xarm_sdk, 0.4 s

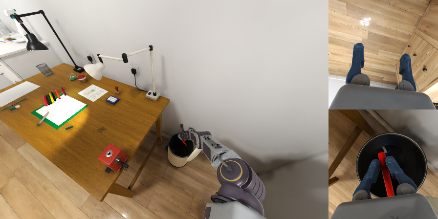R 313 -558 447, 39 -25 -89, -53 -85 0, 10. L 347 178 975, 3 -5 -100, -100 -6 -3, 72. Base. Head -60 49. Camera 199 -68 1367, 33 -57 -75, -87 -50 0
right.set_servo_cartesian([313.3, -557.6, 447.4, 179.8, -27.2, -32.0])
right.set_gripper_position(123)
left.set_servo_cartesian([347.5, 177.9, 975.3, -178.4, -2.8, -86.5])
left.set_gripper_position(850)
base.move(0.0, 0.0, 0.0)
head.move(-60.2, 48.7)

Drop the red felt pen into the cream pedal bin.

right.set_servo_cartesian([313.7, -557.3, 447.2, 179.8, -27.2, -32.6])
right.set_gripper_position(348)
left.set_servo_cartesian([347.7, 177.8, 975.3, -178.4, -2.8, -86.5])
